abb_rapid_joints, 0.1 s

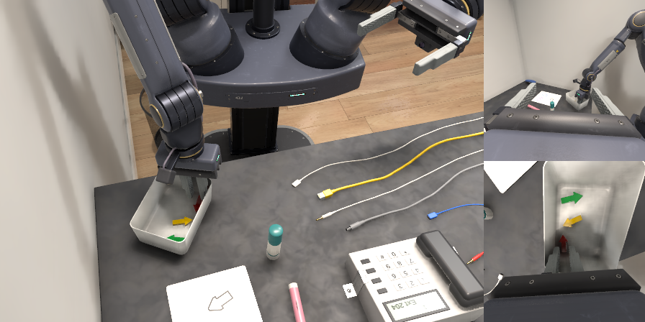R joints 0 34 1 116 143 -29 48, 431 -185 817, 11 7 -99, -27 -96 -10, 18. L joints 12 -2 -10 129 77 71 44, 388 144 1121, 47 -88 -7, -88 -47 -4, 110. Torso joints 476. Camera 928 -139 1562, -60 5 -79, 9 100 0
T_ROB_R: MoveAbsJ [0.4,34.0,1.5,115.9,143.1,-29.0,48.1], vmax, fine, tool0;
T_ROB_R: g_MoveTo 17.5;
T_ROB_L: MoveAbsJ [12.2,-1.9,-10.3,128.7,76.6,70.8,44.4], vmax, fine, tool0;
T_ROB_L: g_MoveTo 110.0;
Set_torso [476.1];

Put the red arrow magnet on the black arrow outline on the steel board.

T_ROB_R: MoveAbsJ [0.0,35.4,0.7,115.8,142.2,-27.6,49.0], vmax, fine, tool0;
